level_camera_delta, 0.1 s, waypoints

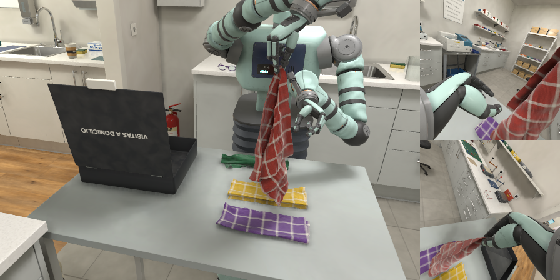R 161 163 727, 1 100 0, -95 1 -31, 0, tips 12 35 105, 14 47 106, 6 37 54. L 252 343 781, -60 49 -63, -73 0 68, 12, tips 13 -22 104, 13 -56 105, 6 -37 62. Base. Camera 598, 0 43 90, 100 -1 0

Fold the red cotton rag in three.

R500501500500499500501t502510497i502488496m500500501 L493515458497525504500t500500500i500500500m500500500 B500500500
